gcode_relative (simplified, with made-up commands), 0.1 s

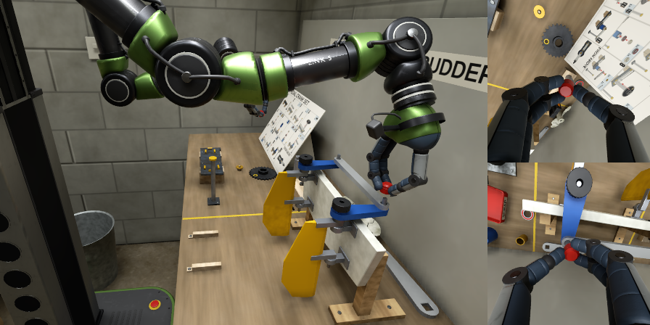R 709 -334 280, -4 6 -100, -26 96 7, 7, tips 0 -12 144, 12 11 146, -12 13 146. L 583 234 261, 32 0 -95, 82 51 27, 8, tips 0 12 145, 12 -15 146, -12 -11 146. Base. Camera 376 -754 539, 14 89 -43, 99 -14 3

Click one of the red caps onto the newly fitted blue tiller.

T1 G91 G1 X0.1 Y-0.1 Z-3.1 A0.0 B0.0 C0.0 S0.0
T1 M100 (middle) 0.0 -0.9 -0.6
T2 G91 G1 X0.0 Y0.0 Z0.0 A0.0 B0.0 C0.0 S0.0
